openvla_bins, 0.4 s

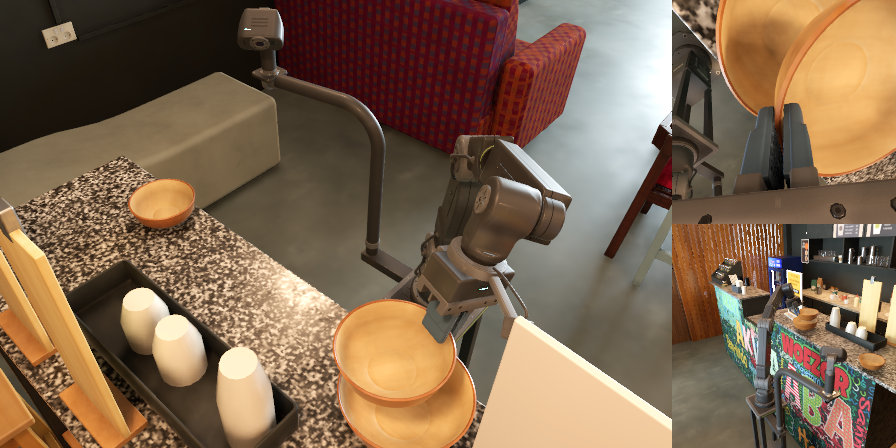R 132 128 719, -29 80 52, -83 6 -56, 5. Camera 705, 0 -75 -67

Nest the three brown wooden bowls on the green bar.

139 133 123 127 119 120 0
